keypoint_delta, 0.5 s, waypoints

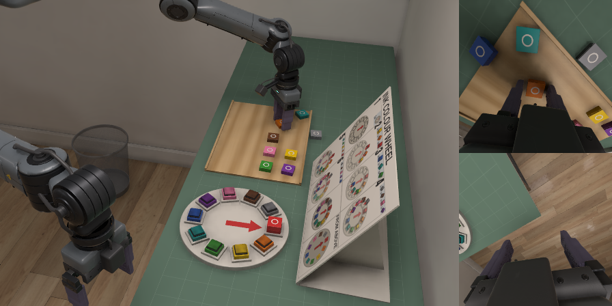R -198 684 515, 0 100 0, -53 0 -85, 94. L 175 820 1227, 0 100 0, 35 0 -94, 46. Base. Camera 1641, 1 61 79, 100 -2 0

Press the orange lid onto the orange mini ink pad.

R500500500 L500499500492501524510501475 B500500500
